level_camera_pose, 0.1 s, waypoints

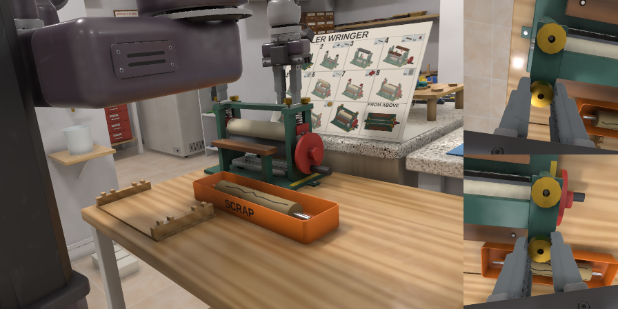R 116 116 878, -1 100 0, 84 1 -54, 24. L -49 116 1067, 0 100 -1, 64 -1 -76, 24. Base. Camera 324, -3 26 97, 99 10 0
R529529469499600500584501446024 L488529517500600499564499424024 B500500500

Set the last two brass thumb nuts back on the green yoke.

R529530470500600500584500446000 L488530517500600499564499424000 B501499500
